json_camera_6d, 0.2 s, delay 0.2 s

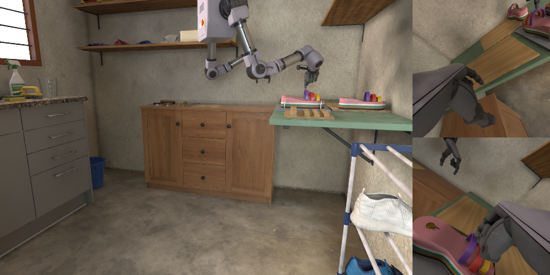R 609 -308 1651, 4 84 53, 29 -52 80, 0, tips 21 44 81, 20 47 124, 5 43 75, -11 40 67, -27 38 60. L 425 -420 2038, 0 98 22, -99 -3 13, 48, tips 15 -3 125, 24 -89 126, 5 -43 74, -11 -40 66, -27 -38 59. Base. Camera 1049, 0 -98 -22
{"right": {"position": [0.609, -0.308, 1.651], "rotation": [-0.956, -0.120, 0.268, 0.290, -0.523, 0.801], "gripper": 0.000, "thumb": [0.021, 0.044, 0.081], "index": [0.020, 0.047, 0.124], "middle": [0.005, 0.043, 0.075], "ring": [-0.011, 0.040, 0.067], "little": [-0.027, 0.038, 0.060]}, "left": {"position": [0.425, -0.420, 2.038], "rotation": [-0.137, 0.220, -0.966, -0.991, -0.026, 0.134], "gripper": 0.048, "thumb": [0.015, -0.003, 0.125], "index": [0.024, -0.089, 0.126], "middle": [0.005, -0.043, 0.074], "ring": [-0.011, -0.040, 0.066], "little": [-0.027, -0.038, 0.059]}, "base": [0.000, 0.000, 0.000]}

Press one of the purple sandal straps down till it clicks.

{"right": {"position": [0.610, -0.305, 1.652], "rotation": [-0.956, -0.121, 0.266, 0.289, -0.523, 0.801], "gripper": 0.000, "thumb": [0.021, 0.044, 0.081], "index": [0.020, 0.047, 0.124], "middle": [0.005, 0.043, 0.075], "ring": [-0.011, 0.039, 0.067], "little": [-0.027, 0.037, 0.060]}, "left": {"position": [0.426, -0.420, 2.038], "rotation": [-0.137, 0.220, -0.966, -0.991, -0.026, 0.134], "gripper": 0.048, "thumb": [0.015, -0.003, 0.125], "index": [0.025, -0.089, 0.126], "middle": [0.005, -0.043, 0.074], "ring": [-0.011, -0.040, 0.065], "little": [-0.027, -0.038, 0.059]}, "base": [0.000, 0.000, 0.000]}
